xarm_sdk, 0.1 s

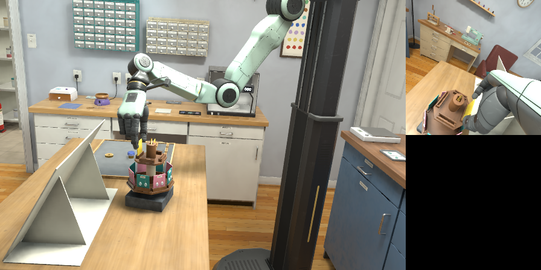R 627 241 218, -11 4 -99, 37 93 -1, 29, tips 19 22 149, 19 89 150, 8 52 88, -14 48 78. Base. Camera 639 1329 601, -19 -93 -31, -98 18 6
arm.set_servo_cartesian([627.2, 241.5, 218.1, -179.7, -6.8, 158.2])
arm.set_gripper_position(214)
arm.move_thumb(19.1, 22.5, 148.7)
arm.move_index(19.3, 89.4, 150.2)
arm.move_middle(7.8, 51.9, 88.0)
arm.move_ring(-13.6, 48.3, 78.2)
base.move(0.0, 0.0, 0.0)

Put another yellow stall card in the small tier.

arm.set_servo_cartesian([627.5, 241.1, 224.0, -179.7, -6.8, 158.2])
arm.set_gripper_position(216)
arm.move_thumb(19.3, 22.3, 148.7)
arm.move_index(19.5, 89.0, 150.2)
arm.move_middle(7.8, 52.0, 89.1)
arm.move_ring(-13.6, 48.4, 79.4)
base.move(-0.1, 0.0, 0.0)
